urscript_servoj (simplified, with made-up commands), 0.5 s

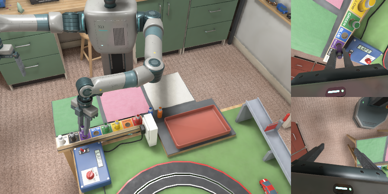R joints 124 77 -96 110 -73 113 -145, 449 -502 232, 0 0 -100, 0 100 0, 128. L joints 90 2 -82 72 79 -84 32, 701 -127 80, 20 -16 -97, 61 79 -1, 24. Torso joints 559. Camera 1424 136 1130, -66 4 -75, 4 100 1
right: servoj([2.1600, 1.3513, -1.6736, 1.9129, -1.2808, 1.9682, -2.5286])
right: rq_move(0)
left: servoj([1.5655, 0.0309, -1.4333, 1.2524, 1.3871, -1.4696, 0.5618])
left: rq_move(206)
set_torso([0.559])

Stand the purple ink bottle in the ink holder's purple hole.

left: servoj([1.5483, 0.0281, -1.4445, 1.2525, 1.3734, -1.4615, 0.5552])
left: rq_move(213)
